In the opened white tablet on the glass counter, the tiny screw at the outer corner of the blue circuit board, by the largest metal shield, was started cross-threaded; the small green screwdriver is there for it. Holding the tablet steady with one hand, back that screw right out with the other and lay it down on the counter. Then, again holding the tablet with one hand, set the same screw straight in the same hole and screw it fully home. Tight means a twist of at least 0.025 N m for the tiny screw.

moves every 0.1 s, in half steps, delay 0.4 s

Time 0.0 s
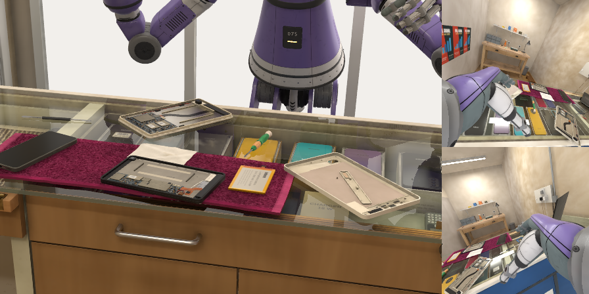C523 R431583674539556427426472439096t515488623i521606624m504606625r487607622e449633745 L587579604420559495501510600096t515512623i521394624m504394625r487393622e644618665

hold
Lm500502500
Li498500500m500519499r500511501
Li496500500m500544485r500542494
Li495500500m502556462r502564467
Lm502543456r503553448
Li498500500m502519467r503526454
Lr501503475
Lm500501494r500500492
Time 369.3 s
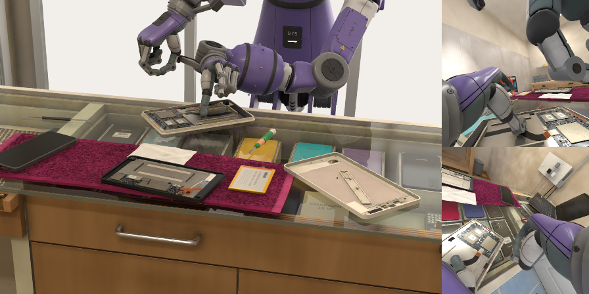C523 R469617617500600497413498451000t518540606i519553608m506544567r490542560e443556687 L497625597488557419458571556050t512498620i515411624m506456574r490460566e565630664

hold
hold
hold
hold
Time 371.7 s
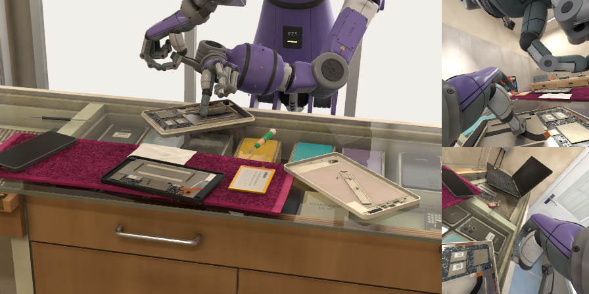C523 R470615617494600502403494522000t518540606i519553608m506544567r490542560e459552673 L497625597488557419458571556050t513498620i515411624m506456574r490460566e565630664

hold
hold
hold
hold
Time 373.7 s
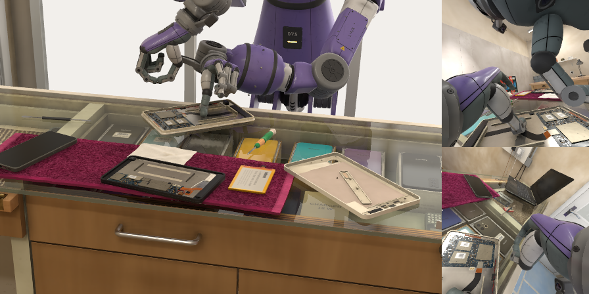C523 R467623617494600493401494490000t518540606i519553608m506544567r490542560e453553678 L497625597488557419458571556050t513498620i515411624m506456574r490460566e565630664

R490524498494466496500
R490522498494468498500
R492522496496468498500
R494520496496472496500
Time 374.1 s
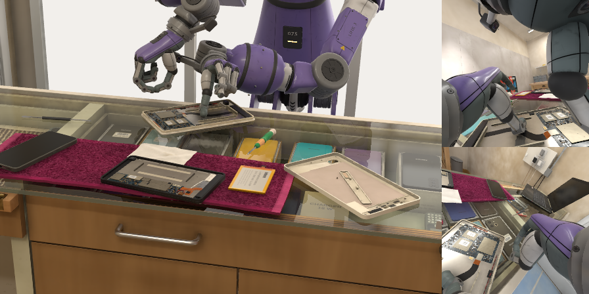C523 R466628616499599488406495465000t518540606i519553608m506544567r490542560e446555684 L497625597488557419458571556050t513498620i515411624m506456574r490460566e565630664

R492518498496476496500e474532530
R494514500498480496500
R494512500498484498500
R496508498498488498500
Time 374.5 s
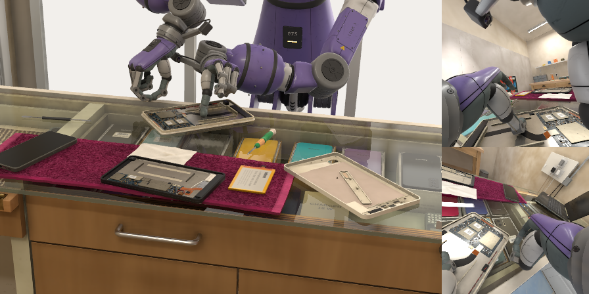C523 R464633615504599485417495444000t518540606i519553608m506544567r490542560e439560691 L497625597488557419458571556050t513498620i515411624m506456574r490460566e565630664

R498508498498492498500 Lt496510498
R498506498 Lt495510498
R498508500
R500508498
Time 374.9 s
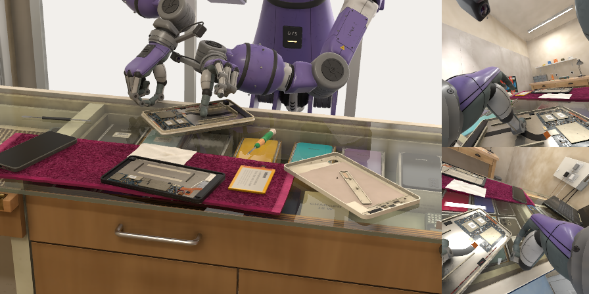C523 R463635615508598484425495434000t518540606i519553608m506544567r490542560e434565696 L497625597488557419458571556050t512498620i515411624m506456574r490460566e565630664

R500506498
R500504498
hold
hold
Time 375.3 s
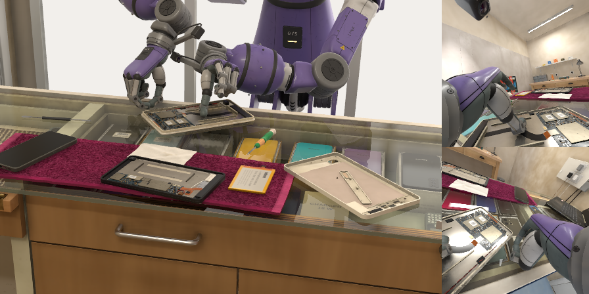C523 R463637615509598484427495432000t518540606i519553608m506544567r490542560e434566698 L497625597488557419458571556050t512498620i515411624m506456574r490460566e565630664

hold
hold
hold
R500502500
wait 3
Ri500499500
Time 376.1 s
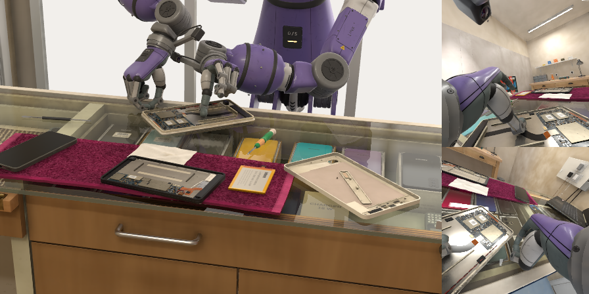C523 R463637615509598484427495432000t518540606i519553608m506544567r490542560e434567697 L497625597488557419458571556050t512498620i515411624m506456574r490460566e565630664

Rt500500501i500499500
Rt500499500i500501500
Rt500498500i500502500
hold
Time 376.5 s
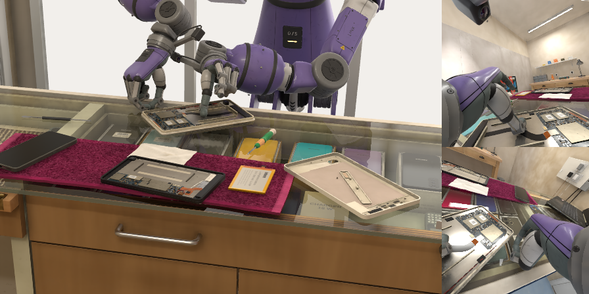C523 R463638615509598484427495432000t518540606i519553608m506544567r490542560e434567697 L497625597488557419458571556050t512498620i515411624m506456574r490460566e565630664

Rt500498500
hold
hold
hold
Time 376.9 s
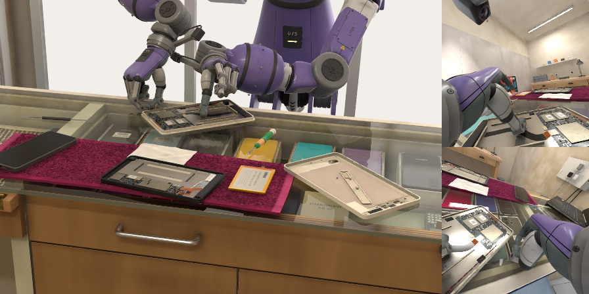C523 R463638615509598484427495432000t518539606i519554608m506544568r490542560e434567697 L497625597488557419458571556050t512498620i515411624m506456574r490460566e565630664

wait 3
Rt500499501
hold
hold
R500498498
hold
R500494498i500501500r500500501
R498494500498500498500t500501500m500499503r500499503
R494494502496500494500m500499504r500499505
R492496504494500492500m500500505
R490496506494500492500m500500502r500499503
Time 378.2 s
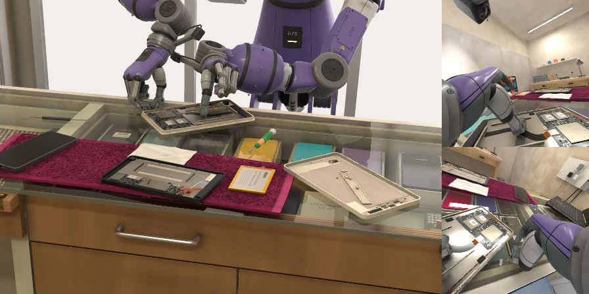C523 R463637615509598484427495432000t517537607i519555608m506544568r490542560e434567697 L497625597488557419458571556050t512498620i515411624m506456574r490460566e565630664

R490500506494500494500m500500502
R494500502496500496500m500500502
Rr500500501
hold
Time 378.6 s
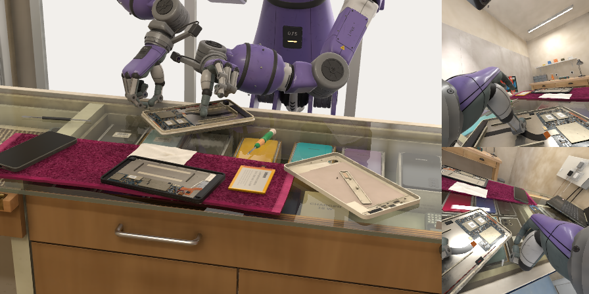C523 R462636616512598481427496432000t518538607i519556608m506543571r490541564e432567700 L497625597488557419458571556050t512498620i515411624m506456574r490460566e565630664

hold
R500502500
hold
hold
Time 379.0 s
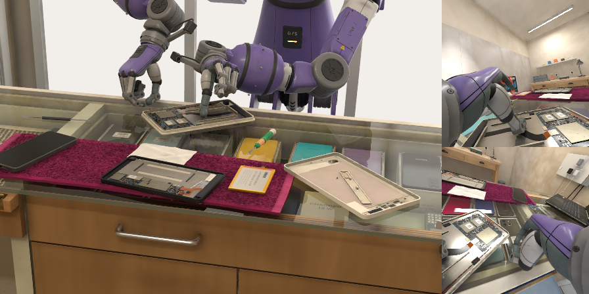C523 R461636616515597479427496432000t518538607i519556608m506543574r490540566e431568703 L497625597488557419458571556050t512498620i515411624m506456574r490460566e565630664

hold
R502502496500496500500
R506504492500492500500
R508504492500490500500
R506506492500490500500
hold
R500506498
hold
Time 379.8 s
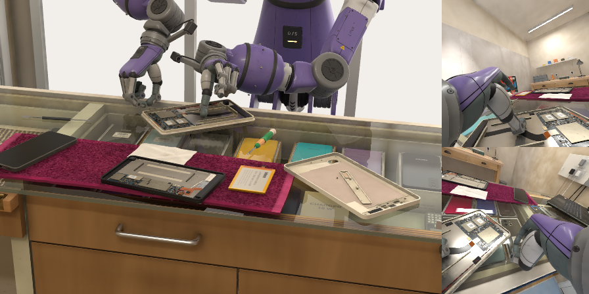C523 R462636616516597479429496430000t518538607i519556608m506543574r490540566e431568703 L497625597488557419458571556050t512498620i515411624m506456574r490460566e565630664

R500504498
R500504498
hold
hold
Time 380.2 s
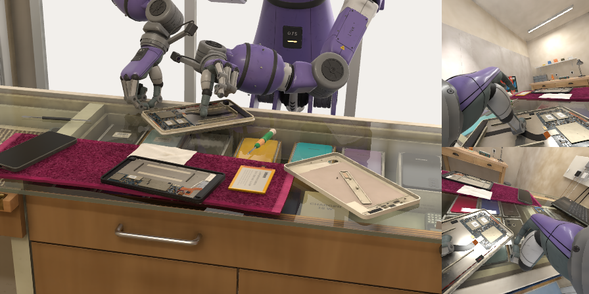C523 R463637615516597480432496427000t518538607i519556608m506543574r490540566e431569703 L497625597488557419458571556050t512498620i515411624m506456574r490460566e565630664

hold
hold
Rt500499500
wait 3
Rt500504500i500495499
hold
Rt500504500
Rt500500499i500499499
Rt501503498i501497498m500500498r500500498
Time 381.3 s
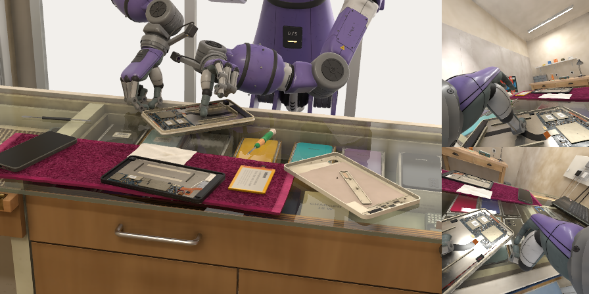C523 R463637615516596480432496427000t518538606i519556608m506543574r490540566e431569702 L497625597488557419458571556050t512498620i515411624m506456574r490460566e565630664

Ri501496497m500500497r500500497
Ri501496498m500500497
Rm500500497r500500497
Rt500504498m500500497r500500497
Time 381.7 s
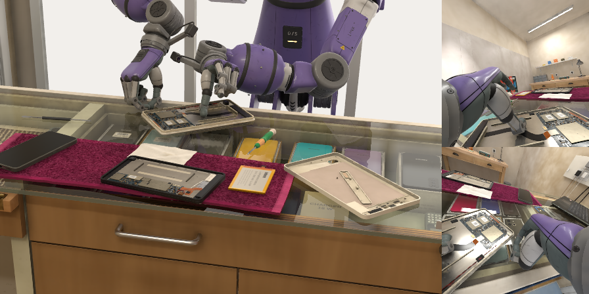C523 R463637615516596480432496427000t518540607i519553608m506543574r490540566e431569702 L497625597488557419458571556050t512498620i515411624m506456574r490460566e565630664

Rm500500497
Rm500500497r500500497
hold
Rm500500497r500501498
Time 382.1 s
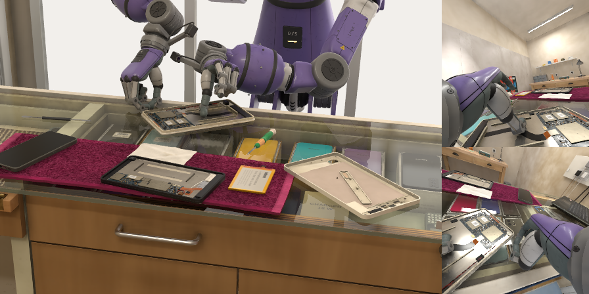C523 R463637615516596480432496427000t518540606i519553608m506544571r490540563e431569702 L497625597488557419458571556050t512498620i515411624m506456574r490460566e565630664

hold
hold
R500500500m500501499r500501499
hold
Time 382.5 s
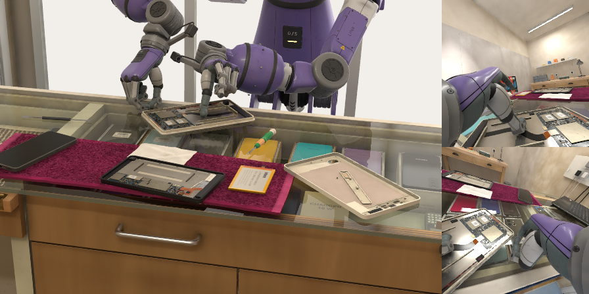C523 R463637615516596480432496427000t518540606i519553608m506544567r490540559e431569702 L497625597488557419458571556050t512498620i515411624m506456574r490460566e565630664

R500498500
R498498498t500503499i500497499
R498496498t500502499i500498499m500500502r500500501
Rr500500502
R500496500t501503498i501497498m500499503
R500496500
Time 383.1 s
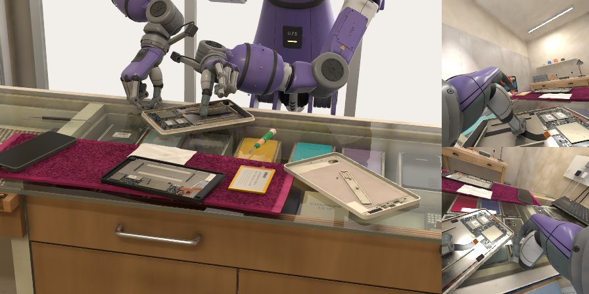C523 R463637615516596480432496427000t518540606i519553608m506545565r490542558e431569703 L497625597488557419458571556050t512498620i515411624m506456574r490460566e565630664

hold
hold
hold
hold
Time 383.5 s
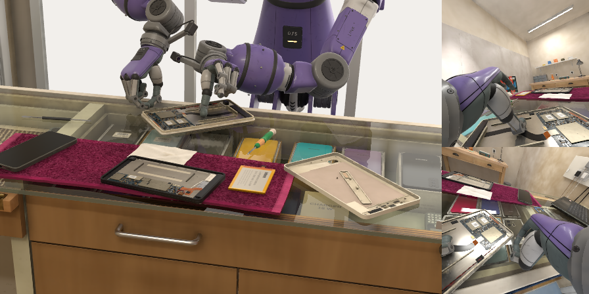C523 R463636615516596480432496427000t518540606i519553608m507544567r490542559e431569703 L497625597488557419458571556050t512498620i515411624m506456574r490460566e565630664

hold
hold
hold
R500498498502500500500
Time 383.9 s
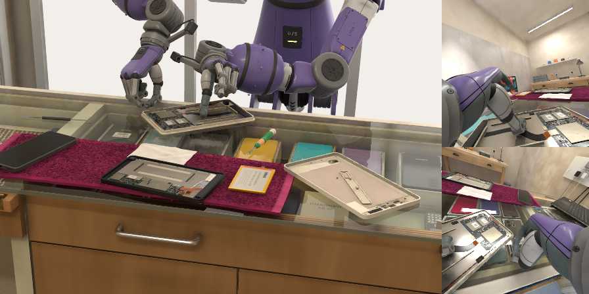C523 R463636615516596480432496427000t518540606i520553608m507544568r490542560e431568703 L497625597488557419458571556050t512498620i515411624m506456574r490460566e565630664

R502496500502502502500
R504492500502504504500
R506486500502506504500
R506482500504508504500
R508480500506510506500e512478482
R510478500506512506500e518474474
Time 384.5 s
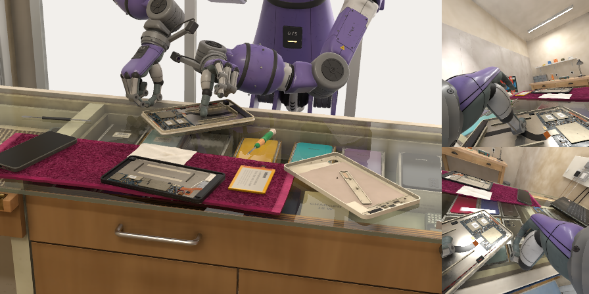C523 R463635615515597480431496428000t518540606i520553608m507544568r490542560e431568703 L497625597488557419458571556050t512498620i515411624m506456574r490460566e565630664

R510474500506514508500
R510472500506514508500
R510474502508514508500
R510470500508514508500
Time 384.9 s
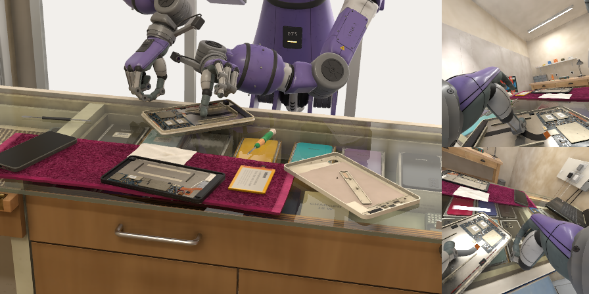C523 R464631615511598482427496432000t518540606i520553608m507544568r490542560e433565700 L497625597488557419458571556050t512498620i515411624m506456574r490460566e565630664

R510470500508514508500
R510472500508514506500
R510476500508512506500
R510476500508512506500
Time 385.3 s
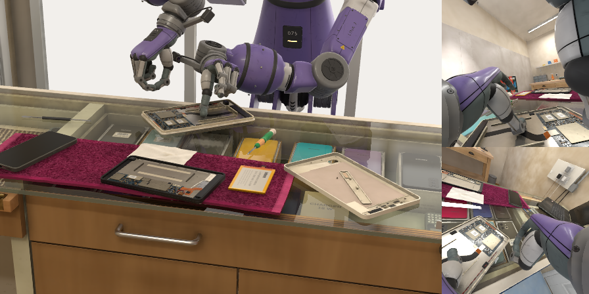C523 R466626616504599486420495440000t518540606i520553608m507544568r490542560e436561695 L497625597488557419458571556050t512499620i515411624m506456574r490460566e565630664

R508478500508512506500
R506480500506510504500
R506484500506508504500
R504490500e512488492
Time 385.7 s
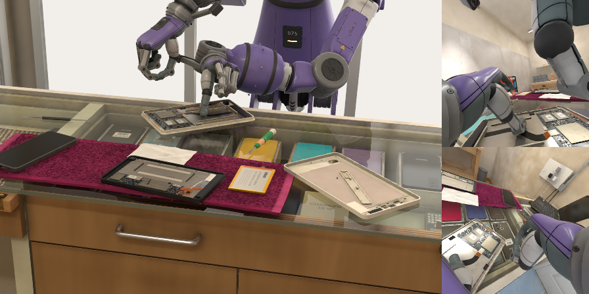C523 R468620617498600491415494447000t518540606i520553608m507544568r490542560e441557690 L497625597488557419458571556050t512499620i515411624m506456574r490460566e565630664

R502494498502502502500e510486496
Re506496496
hold
hold
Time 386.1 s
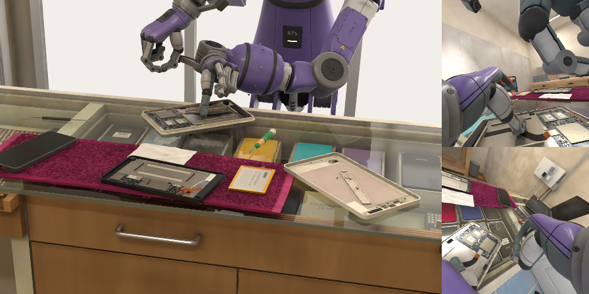C523 R470616617494600496412493453000t518540606i520553608m507544568r490542560e444554686 L497625597488557419458571556050t512499620i515411624m506456574r490460566e565630664

hold
hold
hold
hold
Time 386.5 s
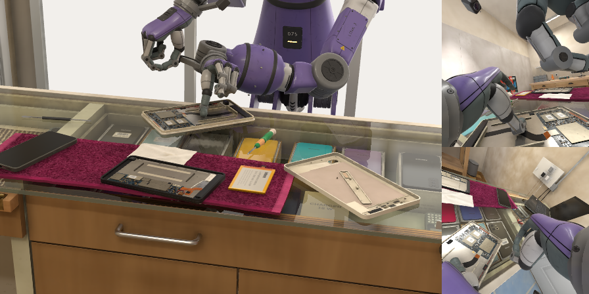C523 R470615617494600497412493453000t518540606i520553608m507544568r490542560e446553685 L497625597488557419458571556050t512498620i515411624m506456574r490460566e565630664

R500500500500504500500
R500500500500510500500
R500502498500516500500
R500502498500522500500
R500500500500528500500
R500500500500532500500
R500500498500536500500e526496476
R500502498502538500500
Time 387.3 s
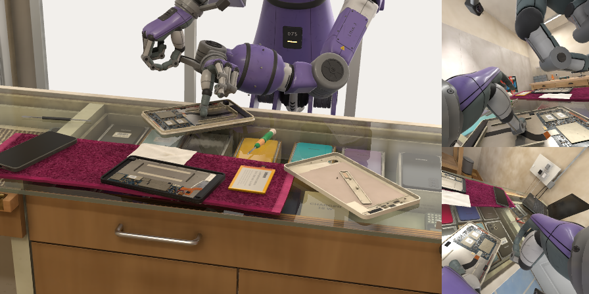C523 R470615617494600497409493459000t518540606i520553608m507544568r490542560e447553684 L497625597488557419458571556050t512498620i515411624m506456574r490460566e565630664

R500500498502540500500
R500502500500540500500e530496476
R500500500500538500500e532486480
R500500498500534500500
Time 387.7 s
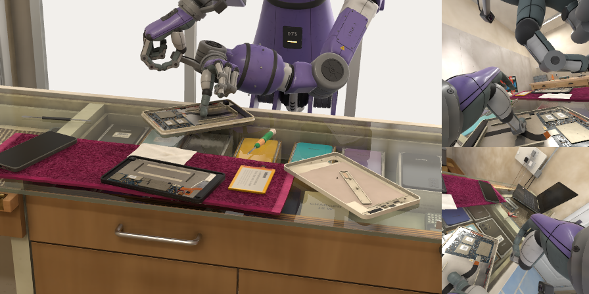C523 R470615617493600498402493481000t518540606i520553608m507544568r490542560e451553680 L497625597488557419458571556050t512498620i515411624m506456574r490460566e565630664

R500500498500530500500
R500502500500524500500
R500500500500518500500e514496492
R500500498500512500500
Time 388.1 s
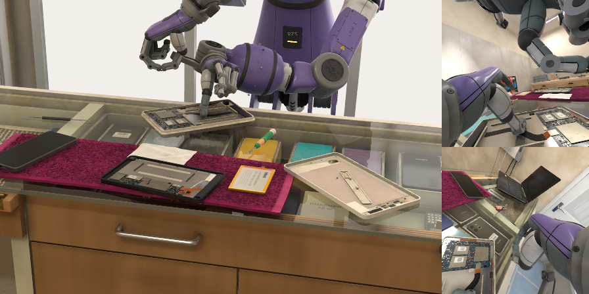C523 R470615617493600501401493509000t518540606i520553608m507544568r490542560e457552675 L497625597488557419458571556050t512499620i515411624m506456574r490460566e565630664

R500500498500506500500
hold
hold
Lt496510498
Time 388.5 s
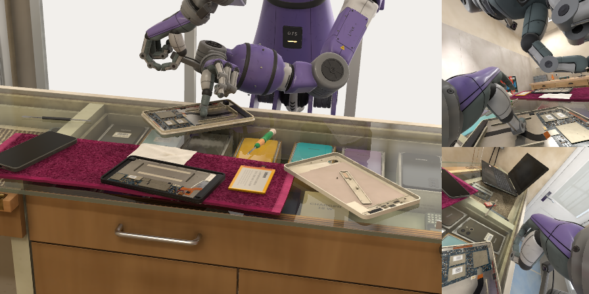C523 R470615618494600502404493527000t518540606i520553608m507544568r490542560e460552672 L497625597488557419458571556050t512498620i515411624m506456574r490460566e565630664

Lt495510498
Lt496510498
Lt495510498
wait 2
R498502498
R498506498500496500500
R496510496500492500500
R494514496498490500500
R494516494498486500500
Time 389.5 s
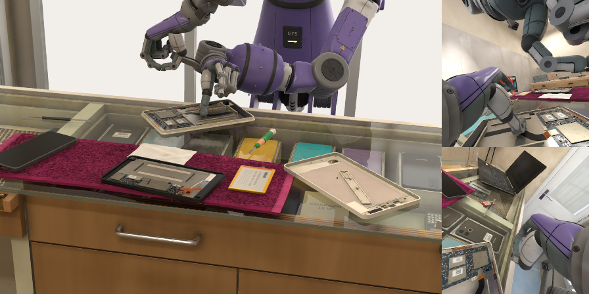C523 R470615617494600502405493530000t518540606i520553608m507544568r490542560e461552672 L497625597488557419458571556050t512498620i515411624m506456574r490460566e565630664

R492518492498482500500
R492522492498480500500e490502506
R490524492496480500500e490498508
R490524492496478500500e486502510
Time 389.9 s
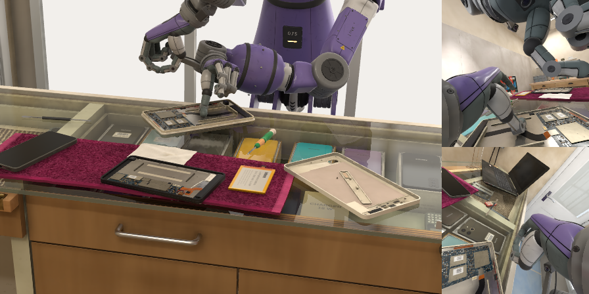C523 R470617617494600501403493525000t518540606i520553608m507544568r490542560e460552672 L497625597488557419458571556050t512498620i515411624m506456574r490460566e565630664

R490526492498478500500
R488528490498476500500
R488526490496476500500
R490526492496478500500
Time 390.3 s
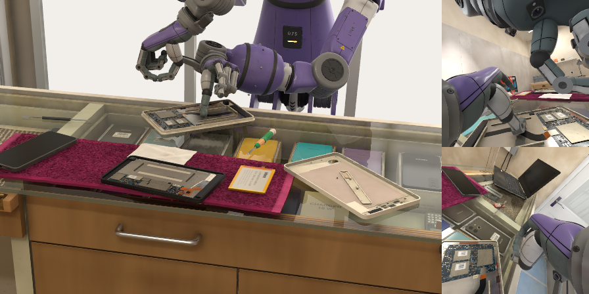C523 R468621615493600498401494512000t518540606i520553608m507544568r490542560e458553674 L497625597488557419458571556050t512498620i515411624m506456574r490460566e565630664

R490524492498480498500
R492524492498480498500
R492522492498482500500
R492518494498484500500e482518510
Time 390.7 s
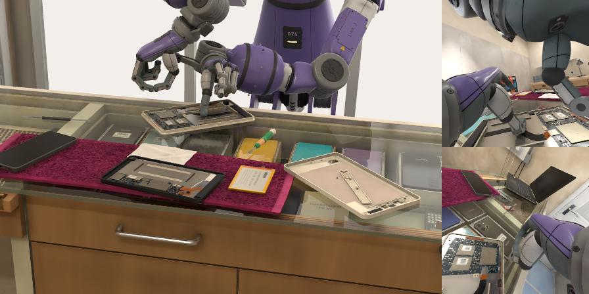C523 R466627613494600495400494495000t518540606i520553608m507544568r490542560e454555676 L497625597488557419458571556050t512498620i515411624m506456574r490460566e565630664

R494514494498488500500e482520510
R494510496498492498500e486516508
R498508496498494500500
R500506496500496500500
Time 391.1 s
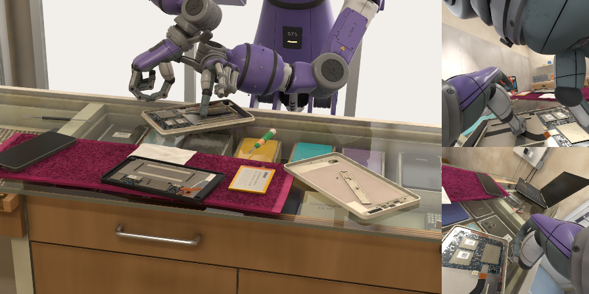C523 R464632612495600493402494481000t518540606i520553608m507544568r490542560e451557678 L497625597488557419458571556050t512498620i515411624m506456574r490460566e565630664

R502506496
R502506496
hold
hold
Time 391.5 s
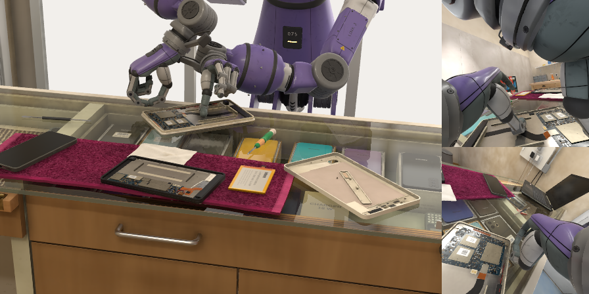C523 R463634611496600492404494474000t518540606i520553608m507544568r490542560e448560679 L497625597488557419458571556050t512498620i515411624m506456574r490460566e565630664

R498502498
hold
hold
hold
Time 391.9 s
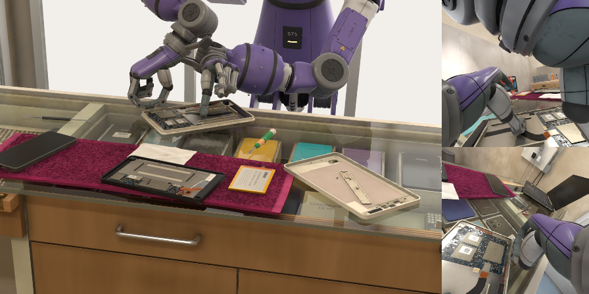C523 R463635611496600492404494473000t518540606i520553608m507544568r490542560e449561679 L497625597488557419458571556050t512498620i515411624m506456574r490460566e565630664

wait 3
R500502498
hold
R502502498
R500502498
hold
hold
R500502500
hold
hold
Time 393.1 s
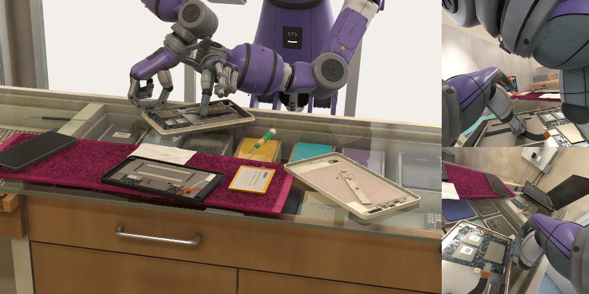C523 R463635610496600492404494473000t518540606i520553608m507544568r490542560e449561678 L497625597488557419458571556050t512498620i515411624m506456574r490460566e565630664

hold
hold
hold
R500502498
